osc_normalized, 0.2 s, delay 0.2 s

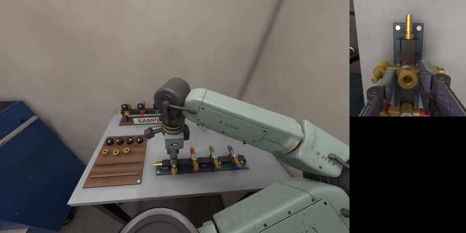R 465 -92 86, 0 1 -100, 98 -21 0, 31. Base. Camera 237 -25 468, 73 -23 -64, -30 -95 0

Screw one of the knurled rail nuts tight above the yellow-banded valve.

[0.000, 0.000, 0.000, 0.001, -0.001, 0.663, 0.49, 0.000, 0.000, 0.000]
